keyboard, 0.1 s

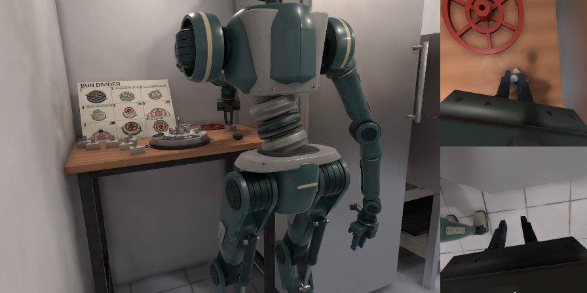R 535 689 1090, -11 97 22, 90 0 43, 30. L 34 205 1458, -1 93 36, 100 0 1, 15. Base. Camera 1131, -1 22 98, 100 4 0

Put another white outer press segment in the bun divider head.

L> r2 s1 x6
